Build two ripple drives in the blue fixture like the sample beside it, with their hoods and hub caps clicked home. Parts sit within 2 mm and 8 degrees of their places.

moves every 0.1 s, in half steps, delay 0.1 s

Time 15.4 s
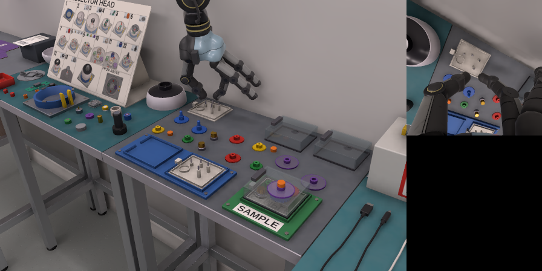C531 R501620499511599511595493470016t500479676i530624657m500519679r470624657e426460468

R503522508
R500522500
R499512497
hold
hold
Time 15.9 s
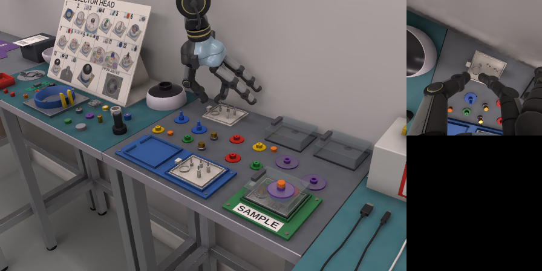C531 R501624501512599511594492466016t500479676i530624657m500519679r470624657e425464472

R500500500
R503500499
R509500493
R521500485
R536500474499498502500
R548498467
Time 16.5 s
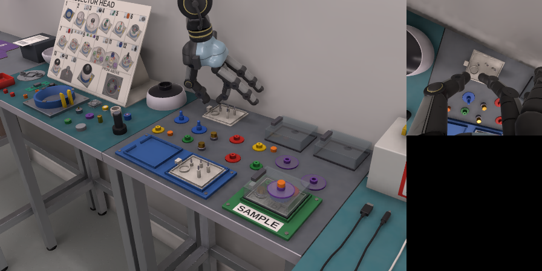C531 R503624499512599511594492466016t500479676i530624657m500519679r470624657e427464471

R545498468499498502500
R531500476
R515500489498498499500
hold
R500500500
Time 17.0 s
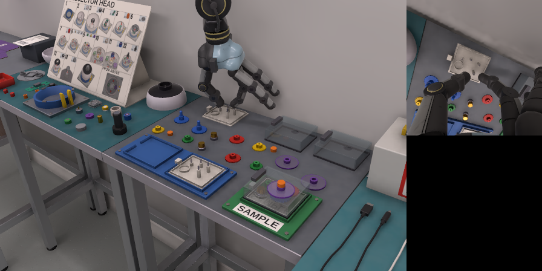C531 R512623493511599510594493467016t500479676i530624657m500519679r470624657e433465467

hold
hold
R500508500
R500518500502500501500
R500530500
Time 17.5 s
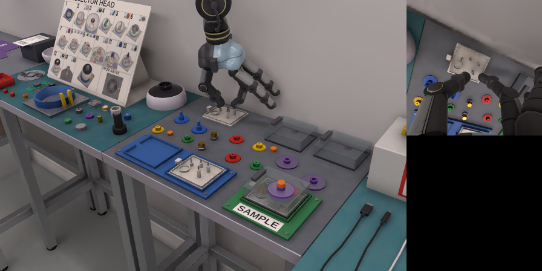C531 R512624493511599510594493468016t500479676i530624657m500519679r470624657e433466468

R501532498
R497526501
R497518501
hold
hold
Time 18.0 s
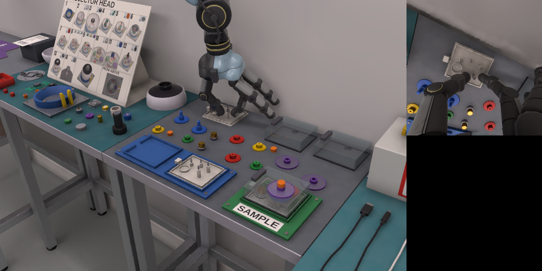C531 R512631493511599511594493468016t500479676i530624657m500519679r470624657e437470468

hold
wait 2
Rt500504500m500495500
Rt500505500m500494500
Rt500505500m500494500
Rt500505500m500494500
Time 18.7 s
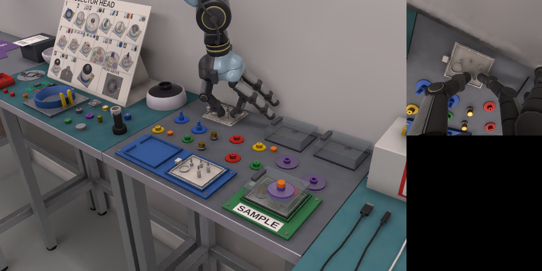C531 R512631493511599511594493468011t500482676i530624657m500516679r470624657e437470468

Rt500505500m500494500
Rt500502499m500495498
Rt500507497i500497503m500488494r500497503
Rt500512494i500494505m500481490r500494505
Rt500513494i500493506m500480490r500493506
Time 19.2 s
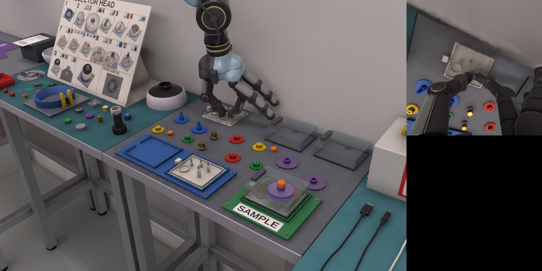C531 R512631493511599511594493468004t500485676i530624657m500512679r470624657e437470468

Rt500514494i500492506m500479490r500492506
Ri500492506r500492506
Ri500492505r500492505
R500500500i500492505r500492505
R500498500i500492505r500492505
